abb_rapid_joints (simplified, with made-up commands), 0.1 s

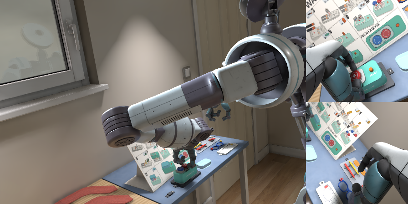R joints 13 51 -4 132 52 -75 6, 504 -281 179, 0 0 -100, 86 50 0, 21, tips 24 29 133, 25 86 135, 9 54 92. L joints 88 44 -116 132 16 -82 106, 483 98 67, 2 3 -100, -100 -3 -3, 12, tips 25 -35 133, 26 -81 135, 9 -54 89. Torso joints 533. Base. Camera -361 1078 740, 69 -68 -24, -72 -68 -14
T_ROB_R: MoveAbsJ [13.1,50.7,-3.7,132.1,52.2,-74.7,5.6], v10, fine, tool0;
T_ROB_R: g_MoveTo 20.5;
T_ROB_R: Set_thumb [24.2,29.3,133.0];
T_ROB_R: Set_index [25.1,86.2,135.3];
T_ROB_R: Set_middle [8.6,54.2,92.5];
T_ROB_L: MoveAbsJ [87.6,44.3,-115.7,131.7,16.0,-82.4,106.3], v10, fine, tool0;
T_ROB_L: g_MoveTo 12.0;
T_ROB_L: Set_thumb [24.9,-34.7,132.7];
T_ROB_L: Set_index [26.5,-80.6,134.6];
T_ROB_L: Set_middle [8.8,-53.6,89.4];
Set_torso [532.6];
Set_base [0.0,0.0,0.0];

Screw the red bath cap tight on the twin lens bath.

T_ROB_R: MoveAbsJ [13.0,50.6,-3.8,131.8,52.2,-74.6,5.5], v20, fine, tool0;
T_ROB_R: g_MoveTo 20.2;
T_ROB_R: Set_thumb [24.3,28.7,133.1];
T_ROB_R: Set_index [25.0,86.3,135.3];
T_ROB_R: Set_middle [8.6,54.2,92.6];
T_ROB_L: MoveAbsJ [95.2,49.3,-123.3,130.6,14.6,-56.4,84.8], v400, fine, tool0;
T_ROB_L: g_MoveTo 0.0;
T_ROB_L: Set_thumb [24.7,-41.7,130.8];
T_ROB_L: Set_index [27.1,-72.7,132.6];
T_ROB_L: Set_middle [8.8,-53.6,85.4];
Set_torso [533.9];
Set_base [0.0,0.1,0.0];
